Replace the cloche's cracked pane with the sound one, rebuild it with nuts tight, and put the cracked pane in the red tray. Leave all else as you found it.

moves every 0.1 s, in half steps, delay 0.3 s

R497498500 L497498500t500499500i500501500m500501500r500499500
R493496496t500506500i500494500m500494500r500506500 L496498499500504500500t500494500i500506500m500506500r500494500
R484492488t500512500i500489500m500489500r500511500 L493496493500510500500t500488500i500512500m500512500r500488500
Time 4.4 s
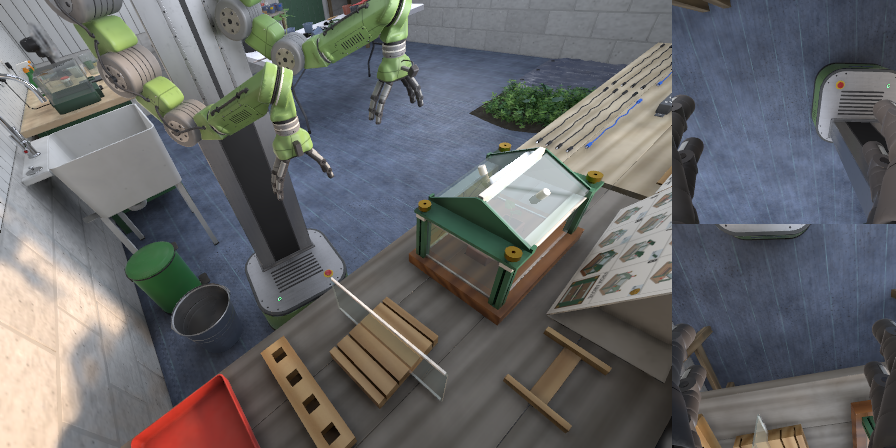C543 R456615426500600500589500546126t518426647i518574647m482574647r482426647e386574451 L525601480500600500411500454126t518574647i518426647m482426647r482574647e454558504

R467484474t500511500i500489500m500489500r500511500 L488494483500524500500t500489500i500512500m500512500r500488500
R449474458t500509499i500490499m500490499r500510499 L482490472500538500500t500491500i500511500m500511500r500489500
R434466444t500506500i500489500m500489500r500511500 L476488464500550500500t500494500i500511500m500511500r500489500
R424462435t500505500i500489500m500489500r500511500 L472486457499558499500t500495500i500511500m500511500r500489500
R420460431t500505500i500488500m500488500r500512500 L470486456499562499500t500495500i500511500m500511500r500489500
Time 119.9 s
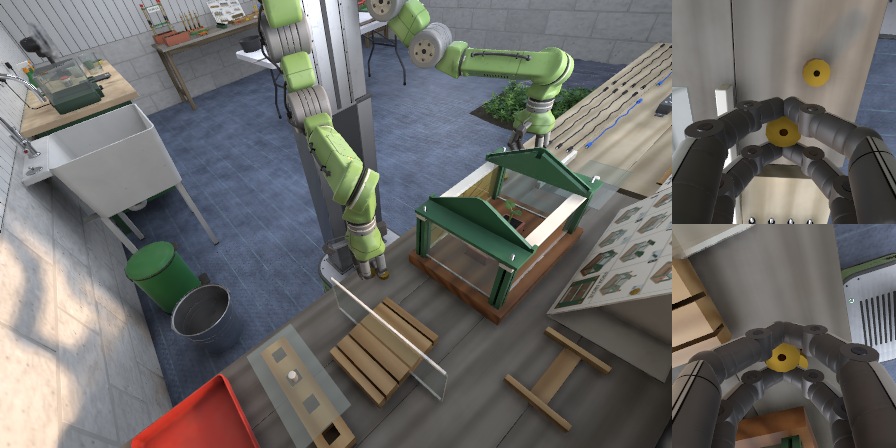C543 R490650371500600500468500595000t519497645i518503645m482504646r482493647e467576443 L616647463500600500443500582000t519505646i518494646m482494647r482505646e551570502

R499498502 L499506512501508498500
L499502504
hold
hold
hold
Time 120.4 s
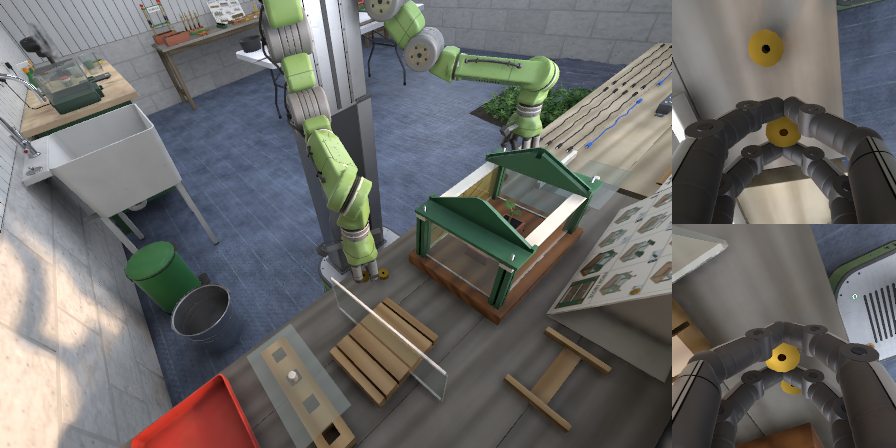C543 R489652371500600500475500597000t519497645i518503645m482504646r482493647e467576444 L616652470500600500459500591000t519505646i518494646m482494647r482505646e549571504

hold
hold
R500500500
L499498502
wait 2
R498510503e501488498 L499508502e504488498
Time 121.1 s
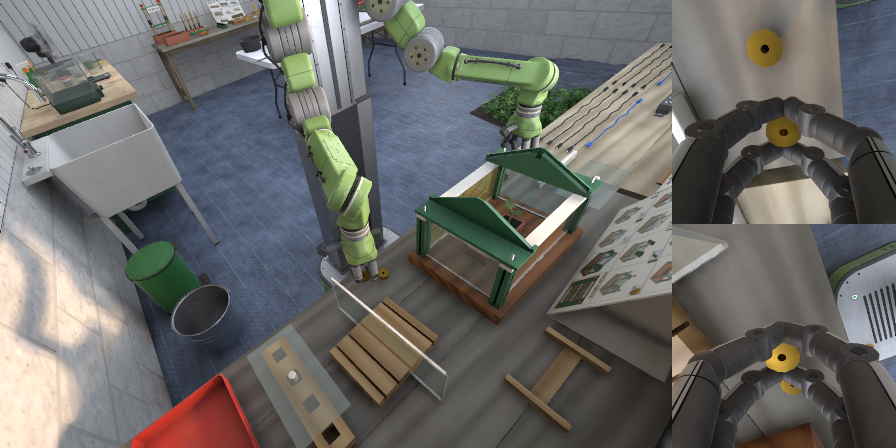C543 R489652371500600500474500597000t519497645i518503645m482504646r482493647e467576444 L616652470500600501459499591000t519505646i518494646m482494647r482505646e549571504

R498520503 L499520502e507492498
R496530502 L500530500
R498534503 L500534500
R499526502 L500526500498500499500
R499520502m500486493 L499518502r500487494
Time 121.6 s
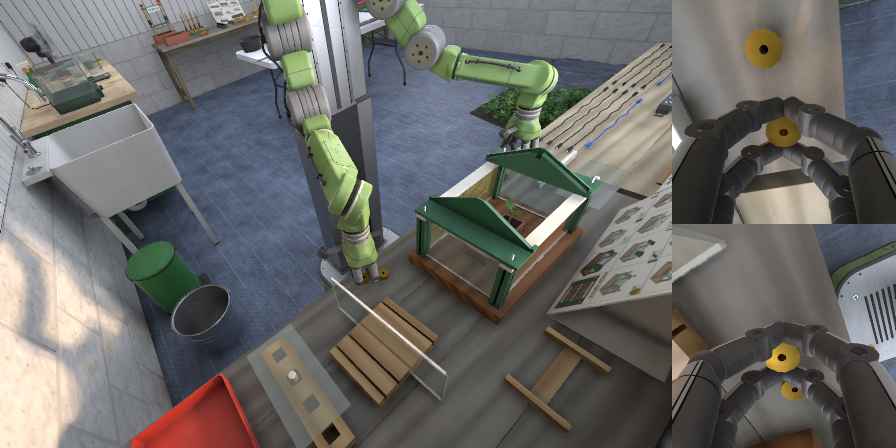C543 R488656372500600501474499597000t519497645i518503645m482504646r482493647e467576443 L616656470500600501458499591000t519505646i518494646m482494647r482505646e550570503

R499510502t499502498i500496497m500492495r500509495 L499508502t499496498i500507497m500508496r500493496
R498504503t499493500i500506500m500506499r500496499 L498504503t499505499i500497499m500495499r500506500
Rt499487502i500513502m500514501r500489501 Lt499511500i500490500m500487501r500514501
Rt499486502i500515502m500515502r500488501 Lt499511501i500489501m500486502r500515502
Rt500489502i500513502m500513502r500488502 Lt500509501i500489502m500487502r500514502
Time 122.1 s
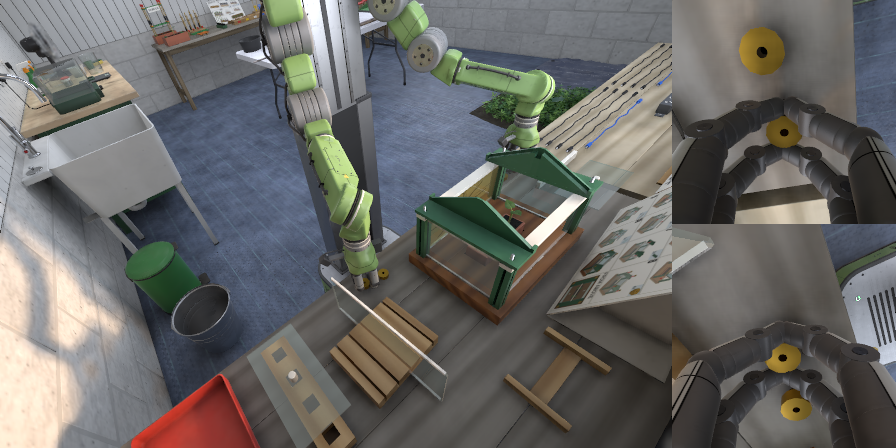C543 R488660371500600500474500597000t519496644i518503644m482503645r482494645e468576442 L616660470500600500459500591000t519507646i518493646m482496645r482503645e551571503

Rt500496501i500505501m500505501r500494501 Lt500503501i500495501m500495501r500505501
Ri500501500m500501500r500499500 Li500499500m500499500r500501500
R499496502t500502500i500499500m500499500 L499496502t500499500r500498500
R499490502 L499488502i500501500m500501500
R500480500t500501499i500499500r500501500 L500480500m500501500r500499500
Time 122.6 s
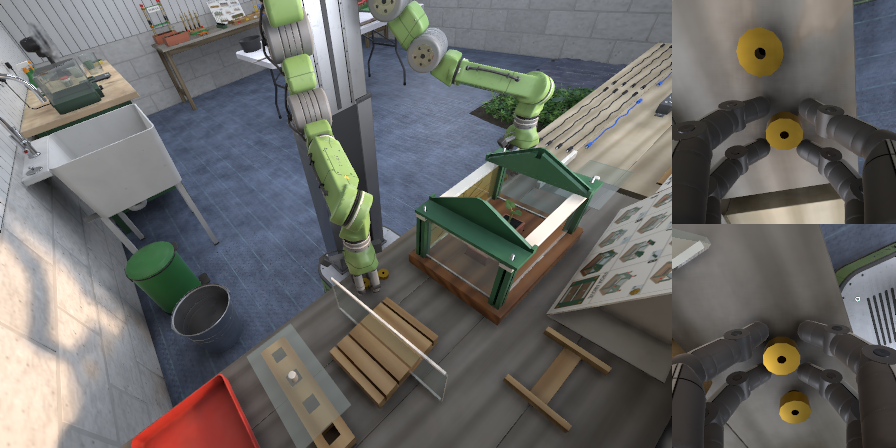C543 R488660372500600501474499597021t518482647i518518647m482518647r482481647e467577443 L616660470500600500459500591020t518518647i518482647m482482647r482518647e551571503

R499470502 L500470500
R499466502 L499466502
R499470502 L499468502
R499478502 L498478503
R499488502 L499490502
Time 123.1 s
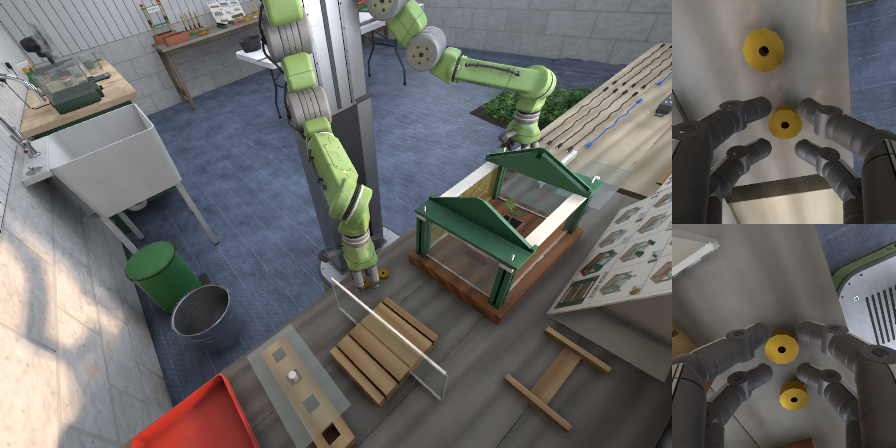C543 R488655372500600500474500597018t518483646i518517647m482517647r482483647e467576444 L616655469501600500459500591018t518517647i518483647m482483647r482517647e550570503

hold
hold
L499498502
R500498500t500497500i500503500m500503500r500497500 L497496500t500502500i500498500m500498500r500503500
R506490502500502500500t500493500i500507500m500507500r500493500 L497488495500504500500t500507500i500493500m500493500r500507500
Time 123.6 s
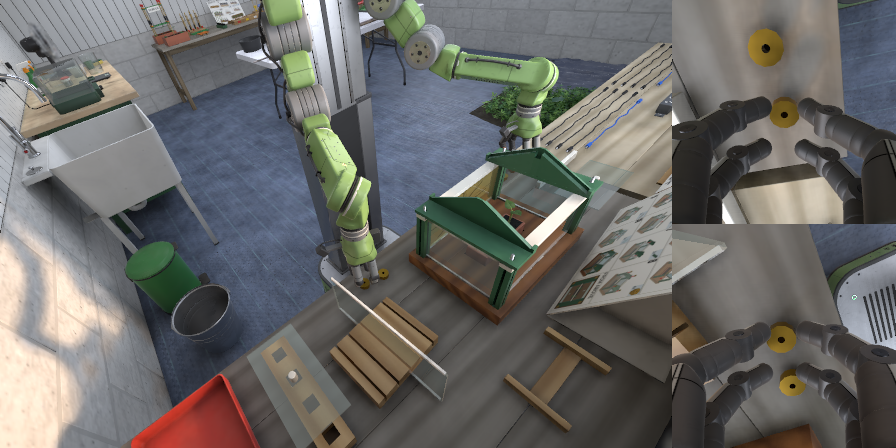C543 R488652372500600500474500597018t518483646i518517647m482517647r482483647e467575444 L616652470500600500458500591018t518517647i518483647m482483647r482517647e549569504

R514478501500508500500 L493478487500510500500
R527458501500516500500 L488458470500520500500
R542440502500524500500 L483438456500528500500
R556420503500530500500 L482418442499534502500
R563410504500534500500 L477408436499540502500
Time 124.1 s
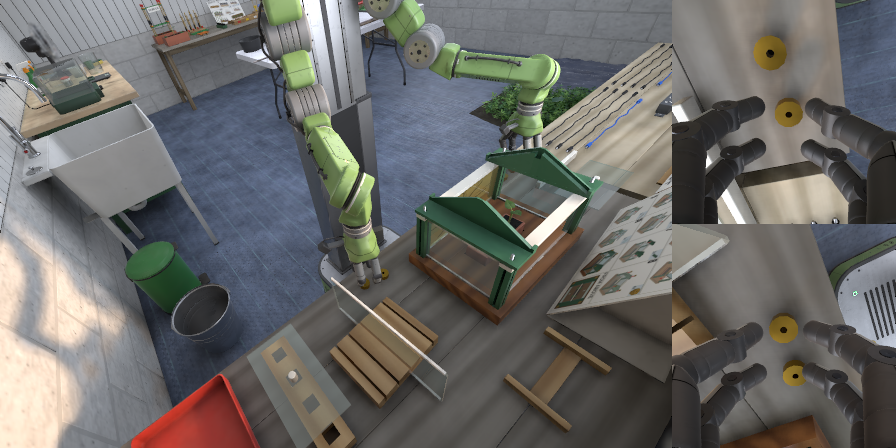C543 R491647372500600500480500598031t518477646i518523647m482523647r482476647e467574444 L615647466501600500465500594031t518524647i518477647m482477647r482523647e549568504

R567404502500536500500 L475404432499542502500
R569402503501538498500 L473402431500544503500
R569400503501538498500 L474400429500544503500
R569402503501538498500 L474402429499544502500
R569404503503538500500 L476402430499542502500
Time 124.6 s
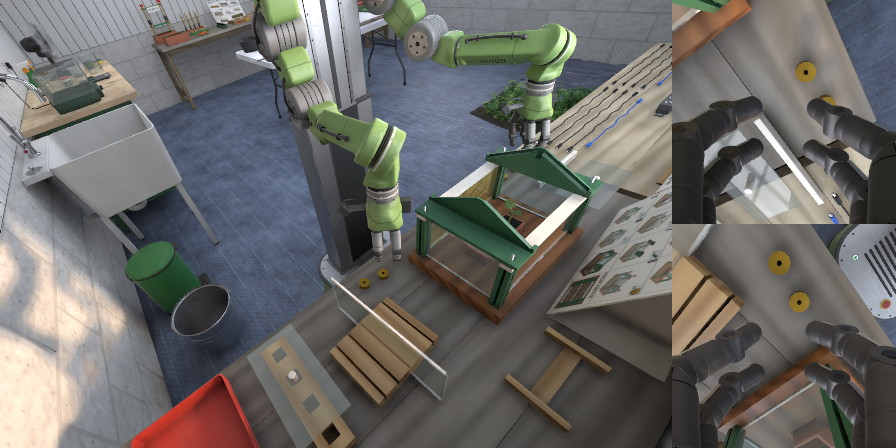C543 R508625372500600499510501599032t518476646i518524647m482524647r482476647e470570439 L609624450501600500499500600032t518524647i518476647m482476647r482524647e551562501

R569404503503538500500 L475402432502542501500
R574408502501540498500e544440461 L472408425502546501500e515474471
R580418502500542500500 L470420418499552502500
R587450502500548500500 L469450410500556503500
R592484503500550500500 L468484408500556503500
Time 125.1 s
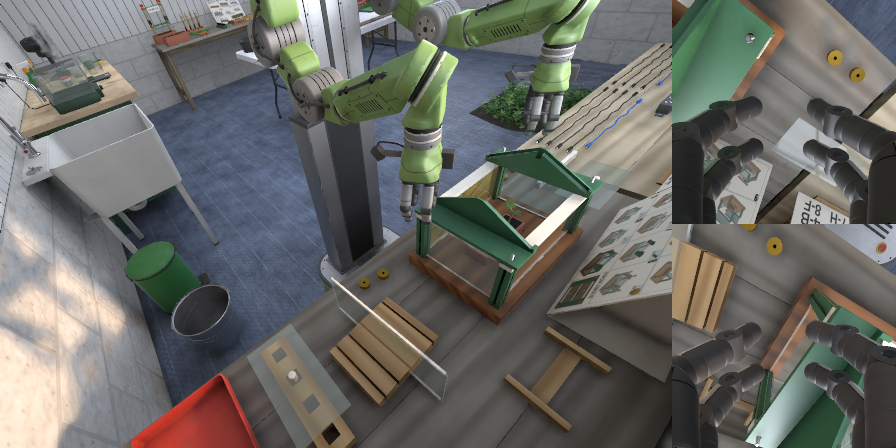C543 R526600372500600500544500590032t518476646i518524647m482524647r482476647e479560430 L602600431501600500538499593032t518524647i518476647m482476647r482524647e556553491

R582506503501544498500 L470506418499548502500
R563512504501534498500 L475512437499540502500
R539512505500524497500 L482510461500526500500
R522506504500514497500 L487506477498516499500
R508500503
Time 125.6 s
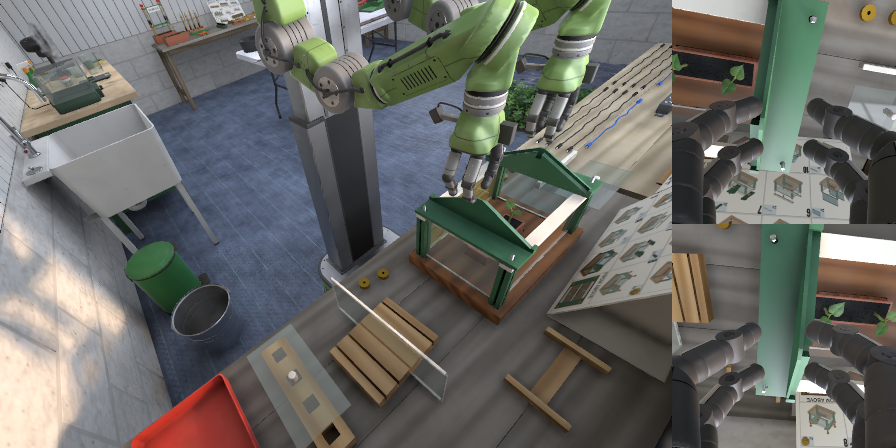C543 R548595373499600500575501566032t518476646i518524647m482524647r482476647e493557422 L595595410500600501574500567032t518524647i518476647m482476647r482524647e560549476

R500498503498502499500 L496498499497502500500
hold
R499500502500500500500
hold
hold
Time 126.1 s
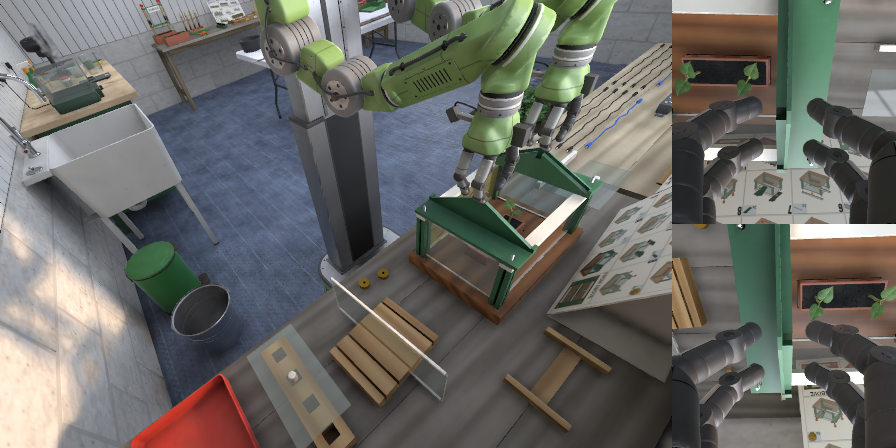C543 R551596373500600500579500561032t518476646i518524647m482524647r482476647e495558421 L594596406500600500579500561032t518524647i518476647m482476647r482524647e560550474

hold
hold
hold
R500510500 L498510503
R503520500t500502500i500498500m500497500r500503500 L499522502500502497500t500497500i500503500m500503500r500498500
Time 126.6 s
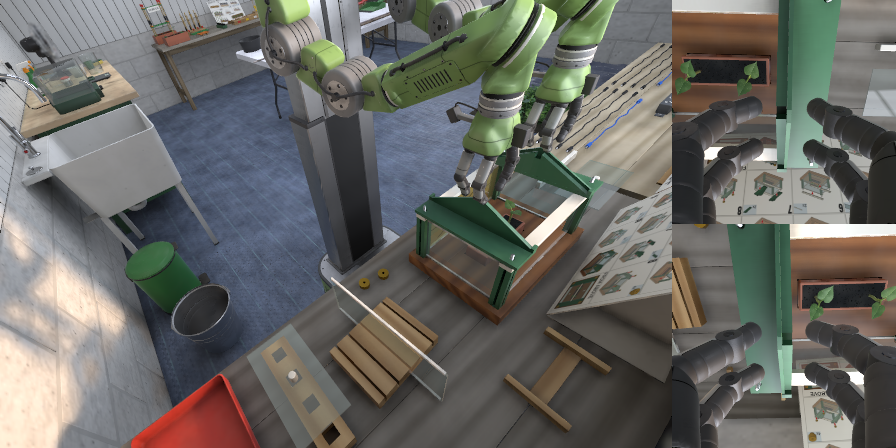C543 R551596373500600500579500561032t518476646i518524647m482524647r482476647e495558421 L594596406500600500579500561032t518524647i518476647m482476647r482524647e560550474

R503530500t500505499i500492498m500492498r500508498 L499532502t500494498i500509498m500509498r500492498
R502534501498498499500t500501500i500498500m500498500r500502500 L499536502t500498500i500502500m500502500r500498500
R499538502t500506498i500491497m500491497r500509497 L497536500
R499534502t500499501i500502501m500502501r500498501 L497534500
R499526502 L499528502
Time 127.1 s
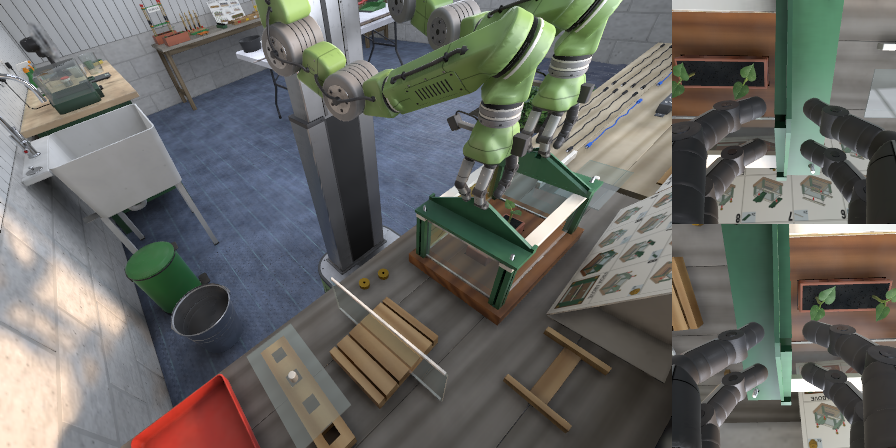C543 R551602373500600500579500561024t518479646i518519646m482519646r482481646e495561421 L594602406501600500580499560023t518520646i518481646m482481646r482519646e560553475

R499518502t500499502i500501502m500501502r500499502 L498520503t500497500i500503500m500503500r500498500
R498510503t500504500i500496500m500496500r500504500 L499510502t500495500i500505500m500505500r500495500
R498504503t500506500i500495500m500495500r500505500 Lt500495500i500505500m500505500
Rt500506500i500495500m500494500r500505500 Lt500495500i500505500m500505500r500495500
Rt500505500i500495500m500495500r500505500 Lt500495500i500505500m500505500r500495500
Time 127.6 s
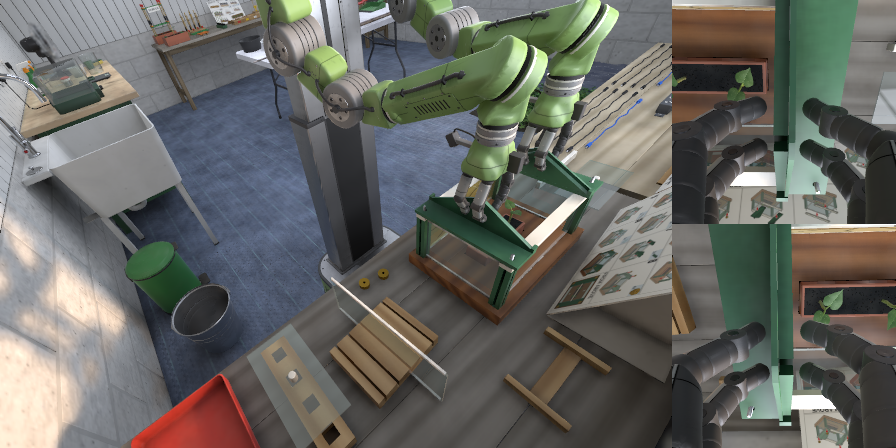C543 R552609373500600500579500562022t518481647i518519647m482518647r482481647e494564422 L594609406501600500580499560022t518519647i518481647m482481647r482520647e559556475

Rt500505500i500495500m500495500r500505500 Lt500495500i500505500m500505500r500495500
Rt500501500i500495500m500499500r500501500 Lt500495500i500505500m500505500r500495500
Rt500506498i500493497m500492497r500508497 Lt500495498i500506498m500506498r500494498
Rt500514493i500481490m500480490r500520490 Lt500487493i500518491m500518491r500483491
Rt500522488i500471483m500470483r500530483 Lt500480489i500529484m500529484r500472485
Rt500523488i500469482m500469482r500531482 Lt500478488i500532482m500531482r500470483
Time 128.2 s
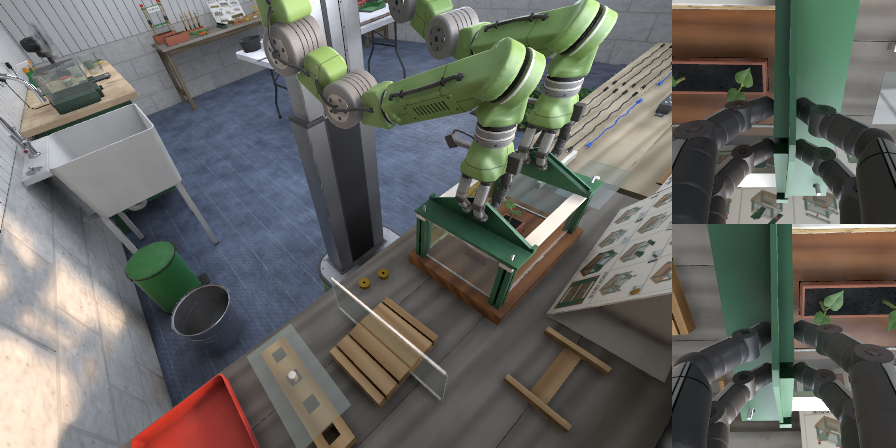C543 R551609373500600500579500562011t518486647i518513647m482513647r482486647e494565422 L594609406501600500580499560011t518513647i518486647m482487647r482513647e559556475

R499496502 Li500531482
R499488502 L498488503
R499480502 L498480503
R499472502 L499472502
R499468502 L500468503
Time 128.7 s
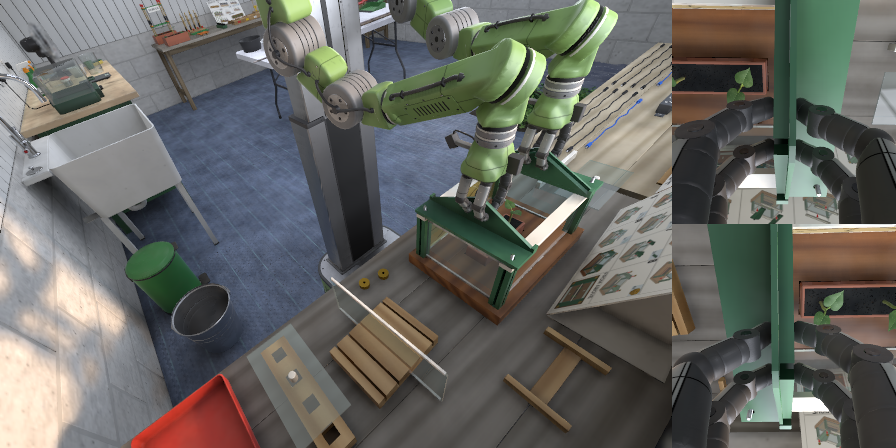C543 R551609373500600500579500562008t518488646i518512646m482512646r482488646e494564422 L594608406501600500580499560008t518512646i518488646m482488646r482512646e559556475

R495466496 L505466504
R486470489 L514470511
R468480470 L534480524
R449490452 L558488540
R432496431 L579496555
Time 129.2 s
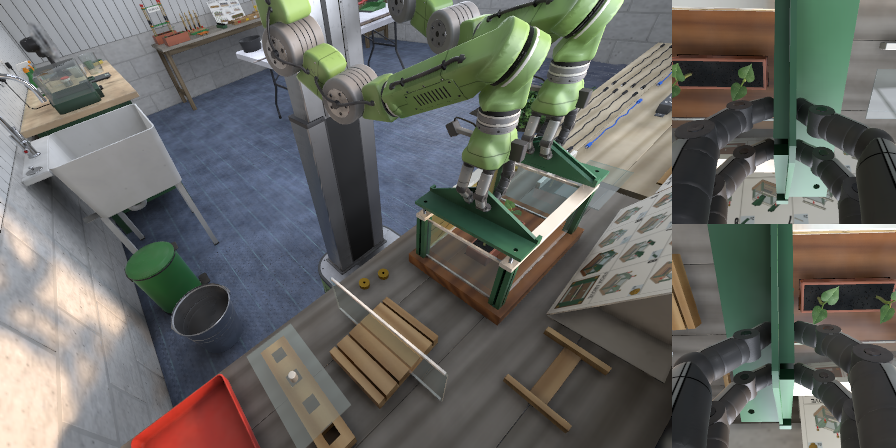C543 R550601372500600500579500562008t518488646i518512646m482512646r482488646e495561421 L595601407501600500580499560008t518512646i518488646m482488646r482512646e560553475

R424504422 L590506560
R433536433e479502478 L576538552
R452574455 L553574536503500500500
R473602479 L527602521
R491612493 L508612509
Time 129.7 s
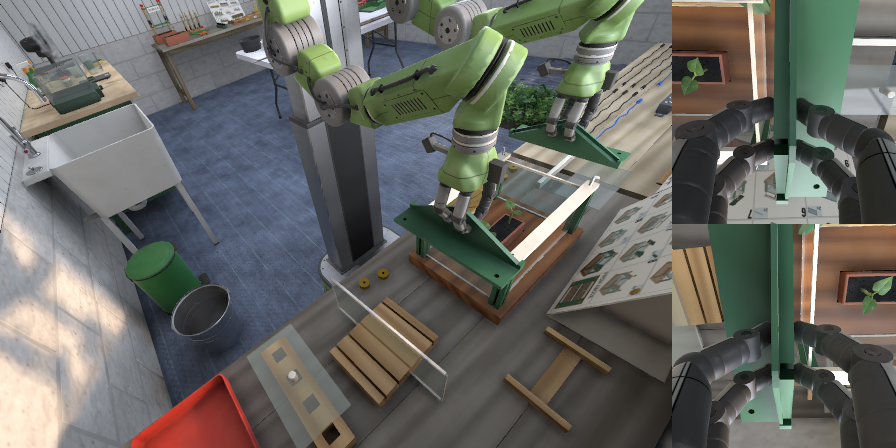C543 R535603355500600500579500562008t518488646i518512646m482512646r482488646e489560415 L614603419500600500580500560008t518512646i518488646m482488646r482512646e566554479

R499614502 L498612503
R499604504 L497604500
R501586506 L496588502
R501568506 L496568502
R502546504 L497544500
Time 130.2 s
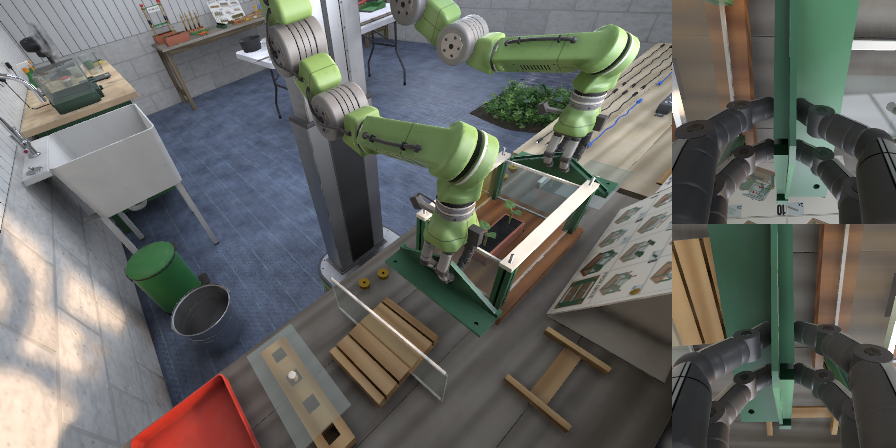C543 R531631352500600501579500562008t518488646i518512646m482512646r482488646e487568415 L618631422499600501580500560008t518512646i518488646m482488646r482512646e567564480

R499528504 L497526500
R500510503 L497512500
L496504502498500499500
R499498502
R499498502
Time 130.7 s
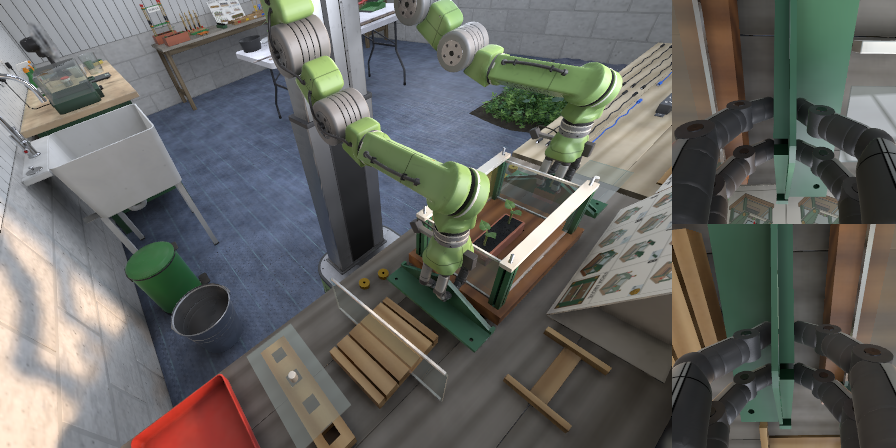C543 R531642352500600500579500562008t518488646i518512646m482512646r482488646e487571415 L618642422500600501580499560008t518512646i518488646m482488646r482512646e568566479

hold
hold
R499506502 L500506503
R499514502 L500514503
R499526502 L500526503
R499534502 L500534503
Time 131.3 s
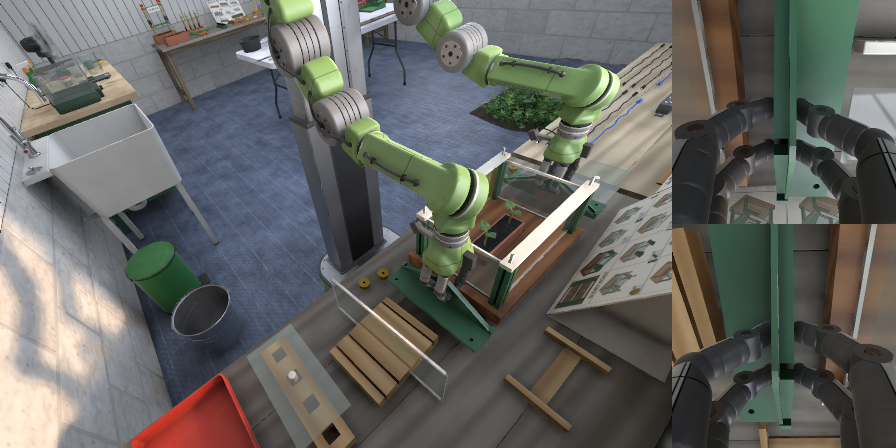C543 R531643352500600500579500562008t518488646i518512646m482512646r482488646e487571415 L618643422500600500580499560008t518512646i518488646m482488646r482512646e567567479

R499534502499498502500 L503532502
R499526502 L500526503
R500518503500500500500 L500518503500498497500
R499512502t500517492i500476488m500476488r500523489 L498514503t500484492i500524488m500523488r500477489
Rt500506498i500491497m500492497r500508497 Lt500494498i500509497m500508497r500492497
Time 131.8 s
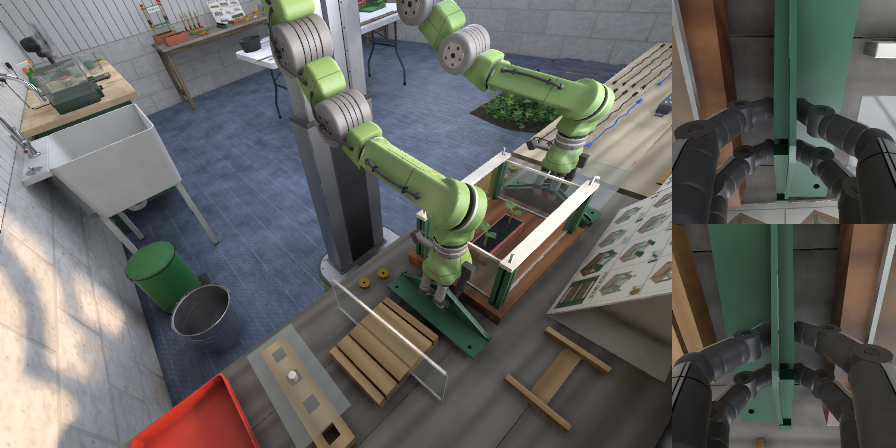C543 R531651352499600500578501562008t518488646i518512646m482512646r482488646e488571414 L618651422500600501580499560008t518512646i518488646m482488646r482512646e569567478

Rt500499500i500501500m500501500r500499500 Lt500501500i500499500m500499500r500501500
Rt500499500i500501500m500501500r500499500 Lt500501500i500499500m500499500r500501500
Rt500498500i500501500m500501500r500499500 Lt500501500i500499500m500499500r500501500
Rt500498500i500502500m500502500r500498500 Lt500502500i500498500m500498500r500502500
Rt500495500i500505500m500505500r500495500 Lt500505500i500495500m500494500r500505500
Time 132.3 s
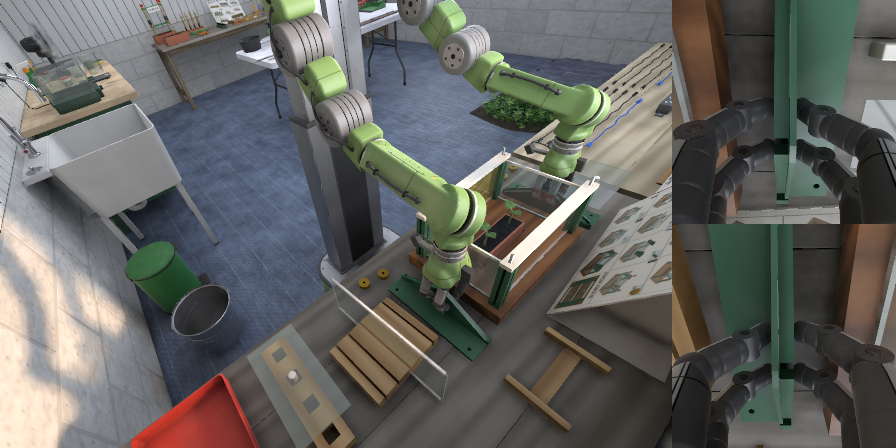C543 R531653352499600500578501562012t518486647i518514647m482514646r482486646e489571414 L618653422501600501579499561012t518514647i518486647m482486646r482514646e569568478

Rt500495500i500506500m500506500r500494500 Lt500506500i500494500r500506500
Ri500504500r500496500 Lt500504500i500496500r500504500
Rm500502500
hold
hold
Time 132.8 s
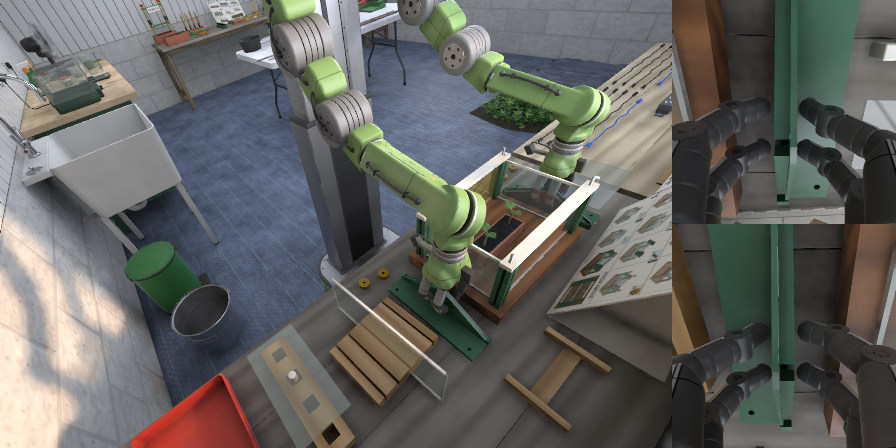C543 R531653352499600500578501562023t518481647i518520647m482519647r482480646e489571414 L618653422501600501579499561023t518520647i518480647m482481646r482520646e569568478

R499486502 L499486502
R499472502 L499470502
R499456502 L499454502
R499448502t500497500i500503500m500503500r500498500 L499446502t500498500i500502500m500502500r500498500
R500442503t500493500i500507500m500507500r500493500 L499442504t500495498i500507498m500507498r500493498
R500438503 L501436506t500499500i500502500m500502500r500498500
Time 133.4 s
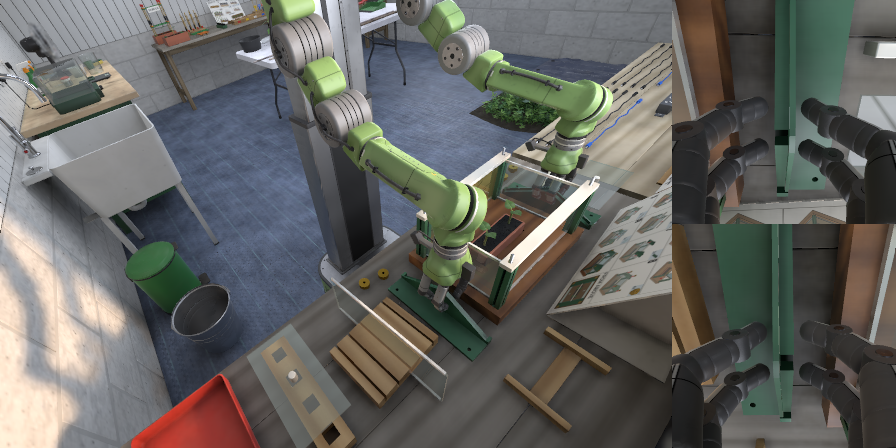C543 R531648352499600500578501562024t518480647i518520647m482520647r482480646e488571415 L618648422501600500579499561024t518520647i518480647m482480647r482520646e568567479

R499420502 L507418513500500503500
R499402502502498501500 L515400520i500498501m500498501
R504388511502492501500 L519390525e508480506
R512388527502480501500e505478497 L517390526e510474503
R527412559502454501500 L517404524
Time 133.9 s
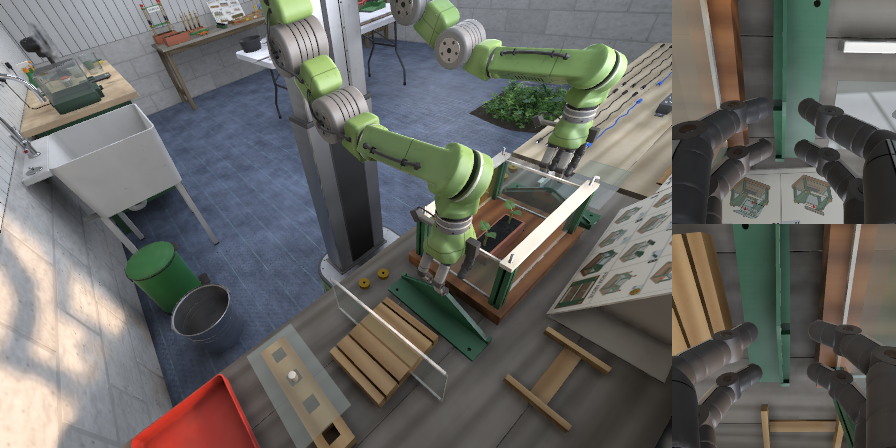C543 R531629352500600499578501563037t518473647i518526647m482527647r482473646e487569416 L620628424501600500579499561019t518518647i518483647m482483646r482517646e567563482

R541448590502430501500 L512424520500500503500
R548480611502414501500 L509448515
R551498616502410501500 L505466509
R551508619502408501500
R551510616503408500500 L499494502
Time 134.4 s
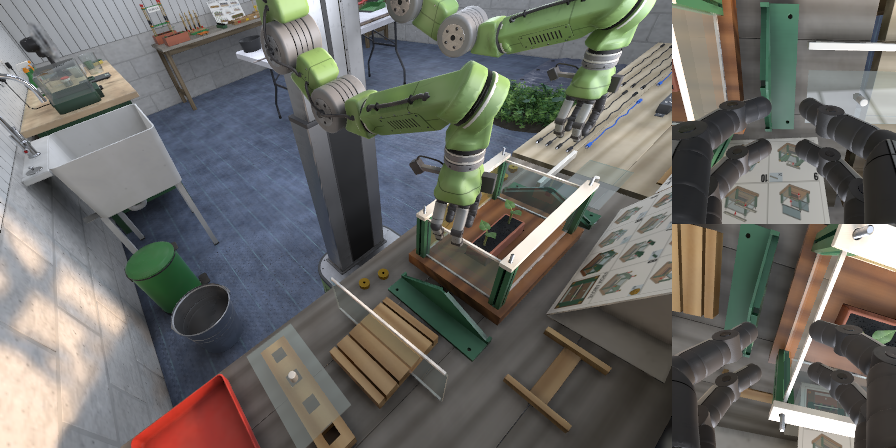C543 R539610369500600499543501591037t518473647i518527647m482527647r482473646e487566424 L624606429500600499579500561020t518518647i518483647m482483646r482517646e569557483

R549510612503412500500
R547508605503418500500
R539506589501430498500
R528504571501446498500
R519502548503464500500
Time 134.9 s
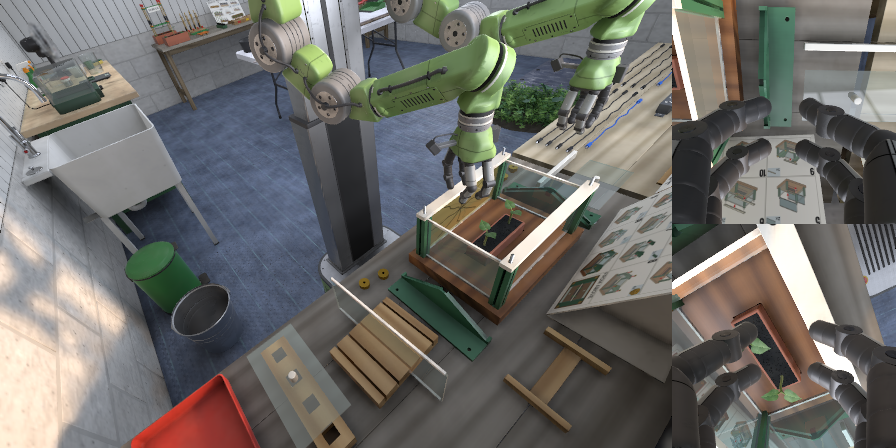C543 R553612398499600499466500594037t518473647i518527647m482527647r482473646e487566435 L624604430500600500579500561020t518518647i518483647m482483646r482517646e569556482

R511502529503478500500
R505502514501488498500
hold
hold
R497498500
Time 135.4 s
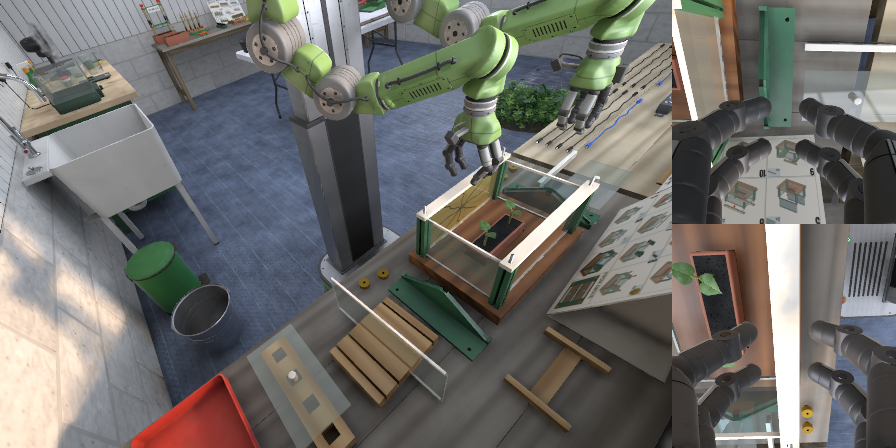C543 R558613409500600500438500579037t518473647i518527647m482527647r482473646e487566437 L624604430500600500579500561020t518518647i518483647m482483646r482517646e569556482

hold
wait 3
R497506500500502500500
R496516502
R496526502
R496528502
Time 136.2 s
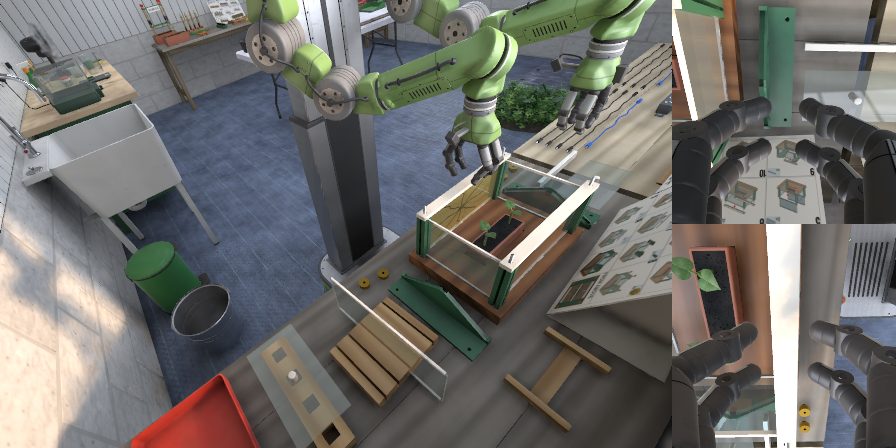C543 R558614409500600500438500579037t518473647i518527647m482527647r482473646e487566437 L624604430500600500579500561020t518518647i518483647m482483646r482517646e569556482

R497522500
R497514500t500503500i500497500m500497500r500502500
R497508500t500506500i500495500m500495500r500505500
R497504500i500495500m500495500
Rt500506500i500495500m500495500r500505500e503486500
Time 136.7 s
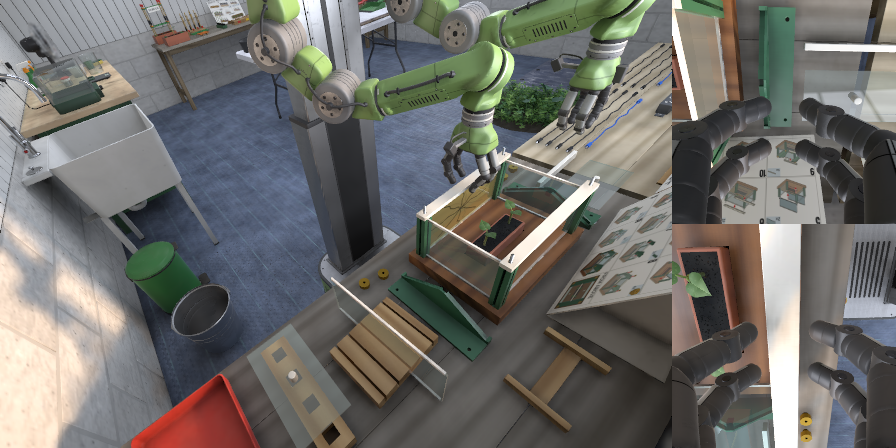C543 R557620409500600500439500579036t518474647i518526647m482526647r482473646e486568438 L624604430500600500579500561020t518518647i518483647m482483646r482517646e569556482

Rt500506500i500495500m500495500r500505500
Rt500506500i500495500m500495500r500505500
R499498502t500501500i500495500m500495500r500505500
Ri500500499m500500499r500505500
Rt500506498i500493498m500493498r500505499
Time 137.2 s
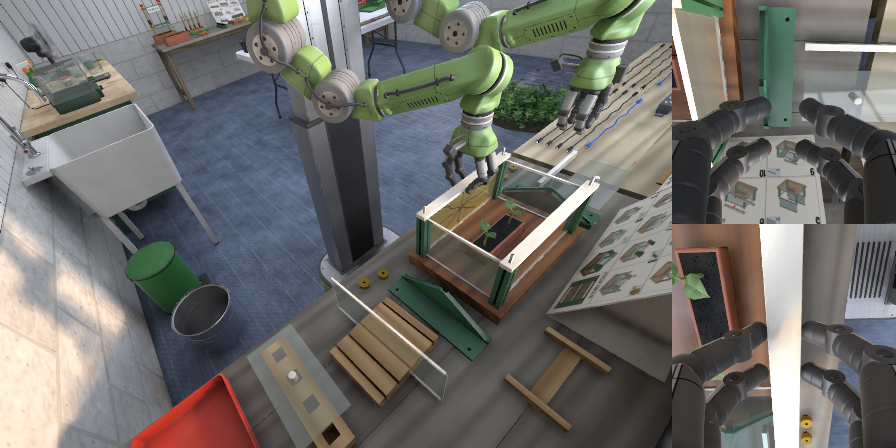C543 R557621409500600500439500579021t518482647i518520647m482520647r482481646e486568438 L624604430500600500579500561020t518518647i518483647m482483646r482517646e569556482

Rt500516494i500481493m500481493r500517493
Rt500523490i500469486m500470486r500528486
Rt500524488i500467483m500468483r500531483
R497490500t500524488r500530484
R497482500
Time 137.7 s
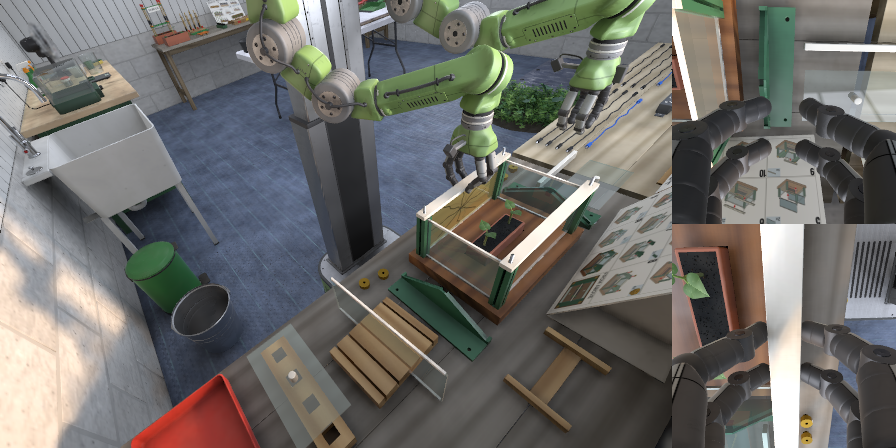C543 R557621410500600500439500579018t518484647i518518647m482518646r482483646e486568438 L624604430500600500579500561020t518518647i518483647m482483646r482517646e569556482

R497474500
R499470502
R499468502
R500468500
R503472492
